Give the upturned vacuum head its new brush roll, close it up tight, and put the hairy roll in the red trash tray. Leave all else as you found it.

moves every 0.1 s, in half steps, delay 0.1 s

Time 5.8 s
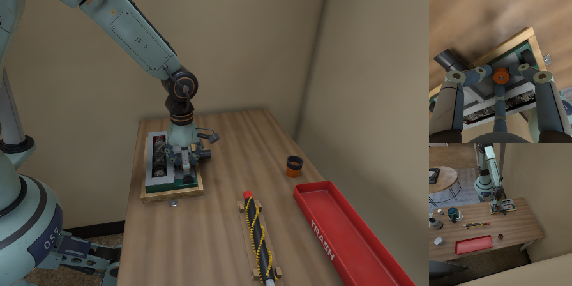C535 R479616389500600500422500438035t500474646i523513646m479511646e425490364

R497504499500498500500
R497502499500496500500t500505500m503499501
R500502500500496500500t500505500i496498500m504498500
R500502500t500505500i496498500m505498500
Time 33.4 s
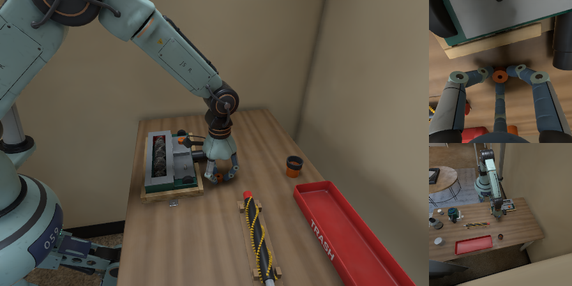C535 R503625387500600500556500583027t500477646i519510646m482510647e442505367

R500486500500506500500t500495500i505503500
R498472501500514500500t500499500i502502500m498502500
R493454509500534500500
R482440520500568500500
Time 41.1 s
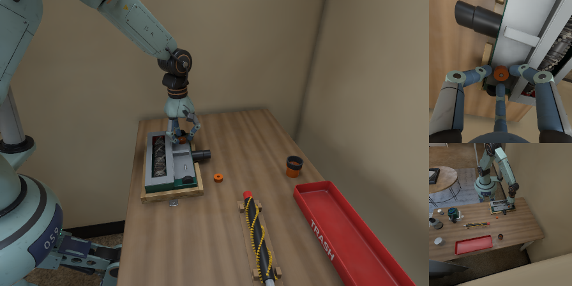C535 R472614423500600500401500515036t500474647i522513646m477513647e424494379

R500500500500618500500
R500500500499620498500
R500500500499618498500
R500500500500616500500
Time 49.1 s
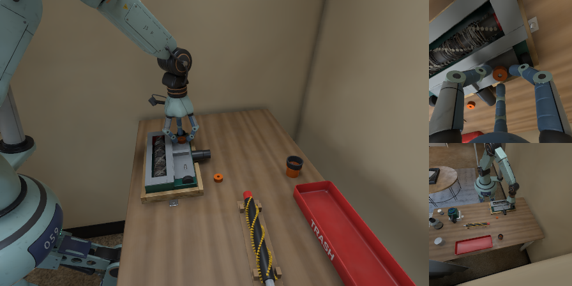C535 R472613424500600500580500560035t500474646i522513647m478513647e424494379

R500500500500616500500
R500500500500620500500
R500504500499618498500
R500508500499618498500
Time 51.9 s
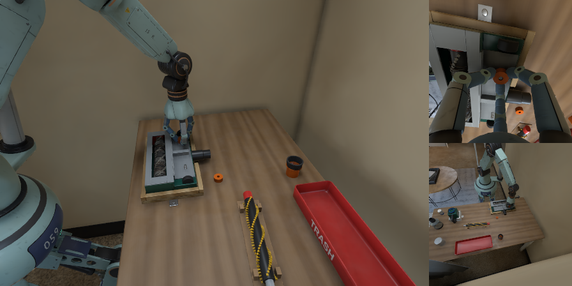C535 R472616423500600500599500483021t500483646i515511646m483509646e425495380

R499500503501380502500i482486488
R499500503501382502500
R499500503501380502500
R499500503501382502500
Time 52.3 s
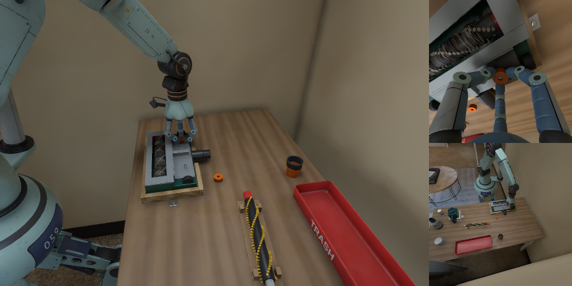C535 R472616423500600500567500574021t500482646i515510646m483509646e425495380

R499500503501384502500
R499500503501382502500
R498500501501382502500
R498500501501382502500m522491488
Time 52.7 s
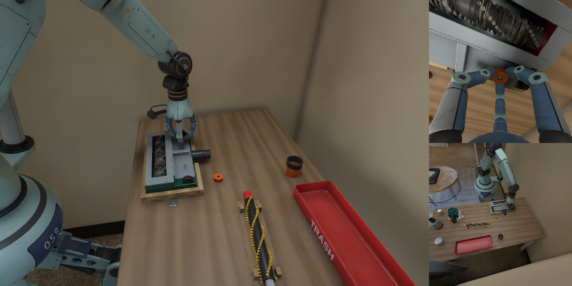C535 R472616424500600500496500600021t500482646i516509646m484508645e425495380

R498500501503380501500
R498498501503384501500
R498498501500384500500
R498500501500380500500
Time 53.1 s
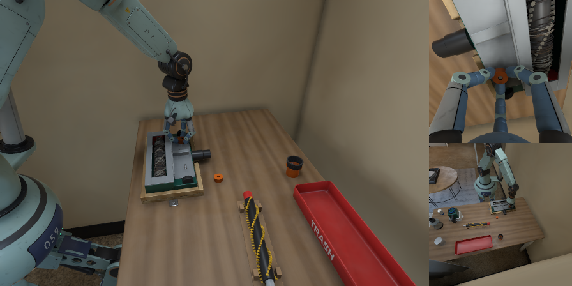C535 R472616424500600500420500560020t500482646i516509646m484509645e425495379

R498500501500384500500t500517491i481487488m520490489
R500498500501382502500
R500498500501390502500
R500500500500432500500
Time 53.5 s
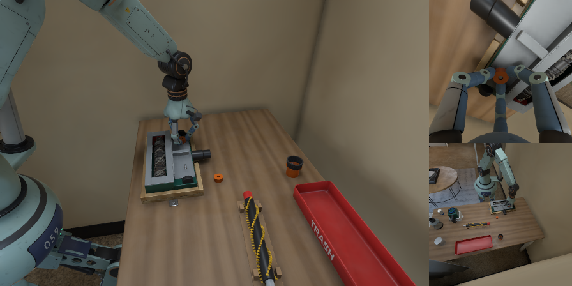C535 R472616424500600500407500465021t500482646i517509646m485509646e425495380

R500500500500476500500
R500500500500496500500
hold
Rt500513494i485490492m515491492
R500498500t500504498i494496498m505497498
Rt500499500i501500500m499501500
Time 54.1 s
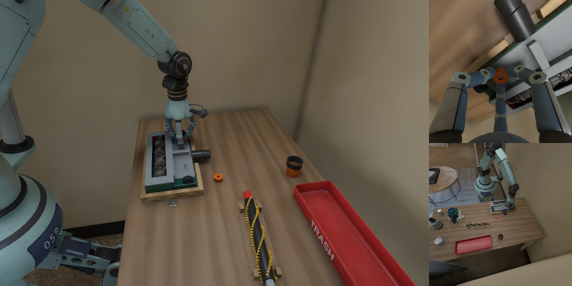C535 R472615424500600500416500446021t500482646i518509647m484509646e425495380

R500498500t500497500i503501500m498502500
R500496500500508500500t500495500i504502500m496503500
R500490500500550500500t500494500i504503499m495503500
R499488498500594500500
R499490498499616498500i501502500
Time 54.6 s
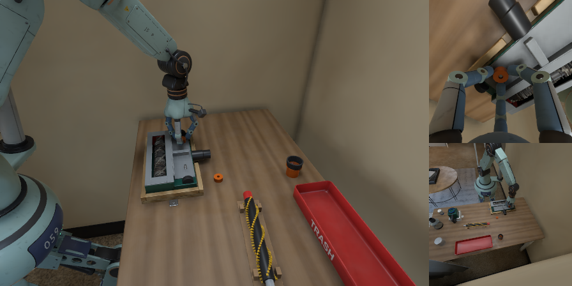C535 R472614424500600500408500460031t500476646i521511647m481512646e425494379

R500496500499618498500
R500498500500618500500
R500500500500618500500
R500500500498616501500
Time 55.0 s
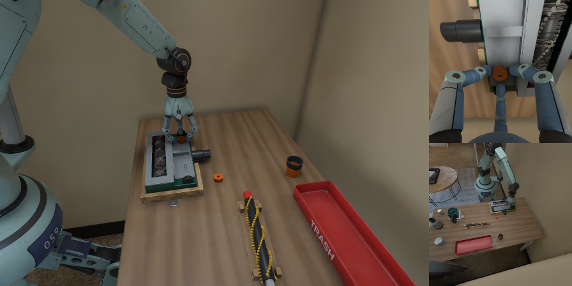C535 R472613424500600500412500547036t500474646i522513647m478513646e424493379

R500500500498616501500
R500500500499618498500
R500500500499618498500
R500500500500616500500
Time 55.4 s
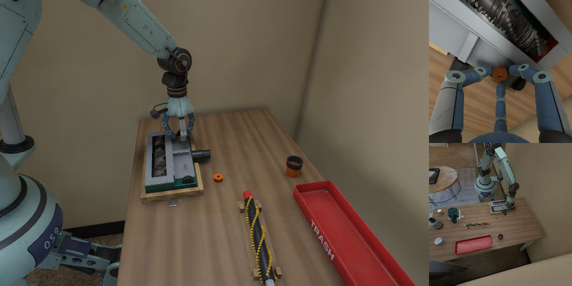C535 R472613423500600500481500598036t500474646i522513647m478513646e424493379

R500500500500618500500
R500500500499616498500
R500500500499618498500
R500500500500618500500
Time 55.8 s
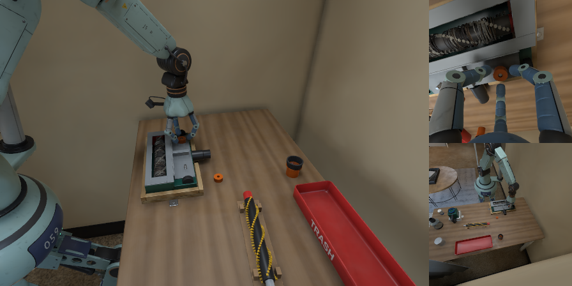C535 R472613423500600500556500583036t500474646i522513647m478513646e424493379

R500500500500618500500
R500500500500618500500
R500500500500618500500
R500504500499618498500
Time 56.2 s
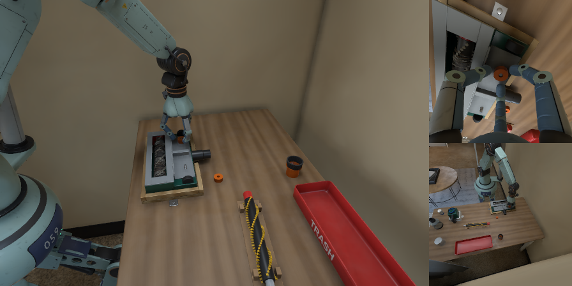C535 R472613424500600500600500496036t500474646i522513647m478513646e424493379

R500508500499620498500
R500508500500616500500
R500508500500618500500
R500506500499616498500
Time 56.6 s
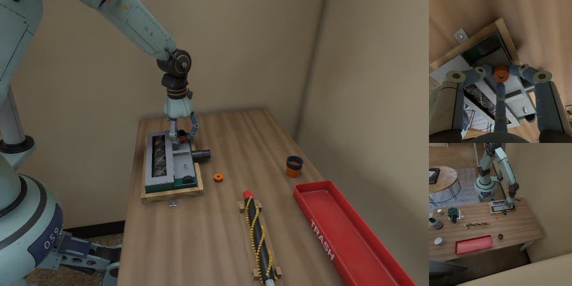C535 R472614423500600500559500419036t500474646i522513647m478513646e424494379

R500504500499610498500
R500502500500568500500
R498502501500524500500m498499501
Rm497499501
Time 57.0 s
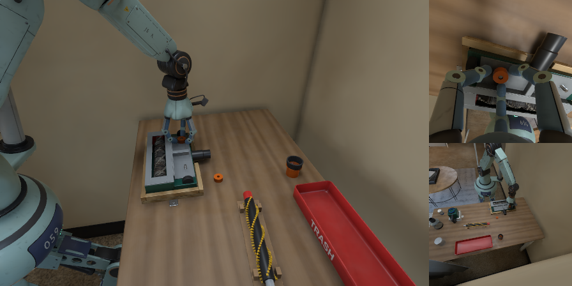C535 R472615423500600500490500400035t500474646i522513647m480513645e425494379

Rm496499502
Rt500504500i496497500m500497501
R500500500500496500500m501497501
R500500500500494500500t500504500i496497500m502497501
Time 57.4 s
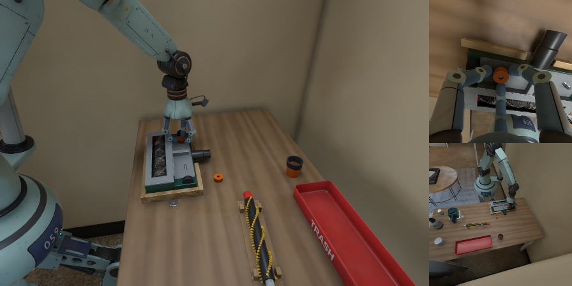C535 R472615424500600500489500401031t500476646i521512647m481512646e425494379

Rt500504500i495498500m503498500
Rt500504500i499500500m504498500
Rt500504501m505498500
R500500500500492500500t500499500i497498499m501500499
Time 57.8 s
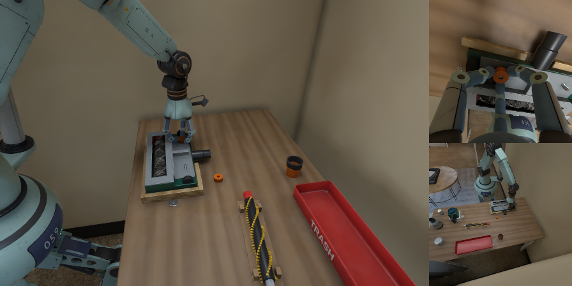C535 R472615423500600500491500400025t500480646i519511647m483509647e425494379

R500500500500450500500t500506497i489493495m509495495
R500502500501406502500t500511494i482489491m515492491
R500500500501386502500t500513494i482489490m516491491
R500500500501384502500t500513494i481488489m518491490
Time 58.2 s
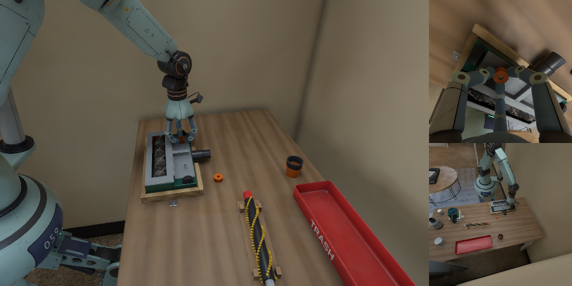C535 R472615423500600500537500407022t500481646i517511647m484508646e425494379

R498500501501380502500t500515493i480486488m520490489
R498498501501382502500t500515492i479485487m521489487
R498498501502382499500
R498500501503380501500
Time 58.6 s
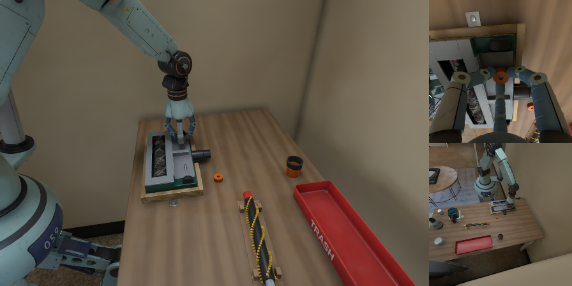C535 R472615423500600500596500472021t500482646i516511646m484509646e425494379

R498498501501384502500
R498498501500382500500
R498498501500382500500
R498498501501384502500
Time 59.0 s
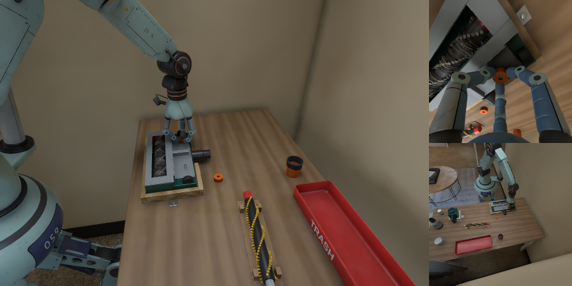C535 R472615423501600500582499557021t500482646i516511646m484508646e425494379

R498498501499382503500i481485488m522490488
R498498501500380500500
R498498501500382500500
R497498499501382502500
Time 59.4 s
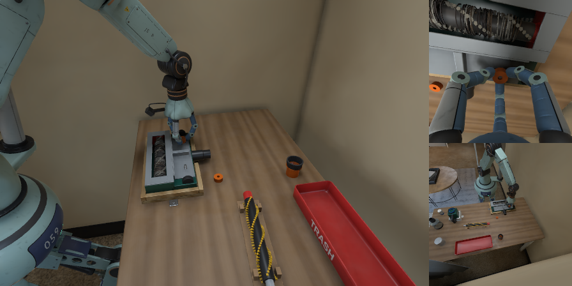C535 R472615424500600500506500600021t500481646i516510646m484508646e425494379

R498500501501384502500
R499500498500382500500
R499500498500384500500
R497500499501384502500
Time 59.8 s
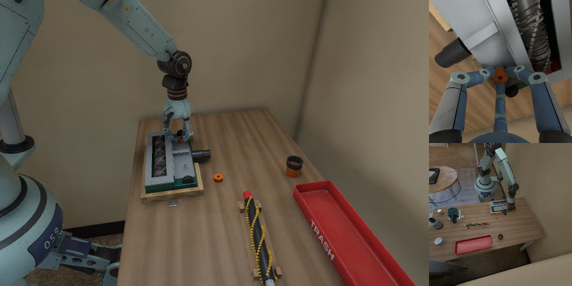C535 R472615424500600500426500568021t500481646i517509646m485508646e425494379

R499500498501382502500
R500500500500382500500
R500500500500382500500t500517492m519490488
R500498500500388500500
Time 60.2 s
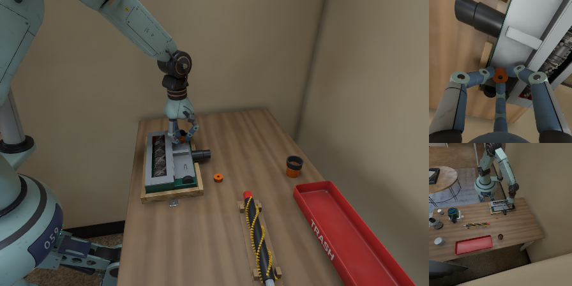C535 R472615424500600500400500497020t500481646i517509647m486509646e425494379

R500494500500430500500i479487487m517489489
R500490500
hold
hold
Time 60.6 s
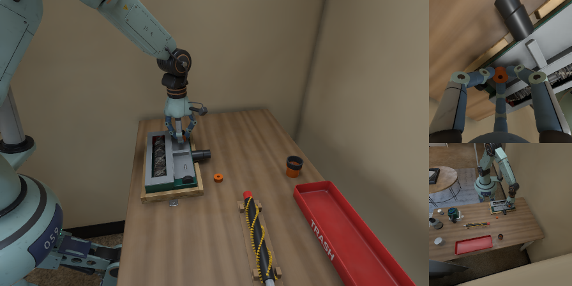C535 R472614424500600500416500446020t500481646i518508647m486509645e424494379

hold
R504488500500506500500
R512476505500514500500i478488487m516488490
R536476514500534500500
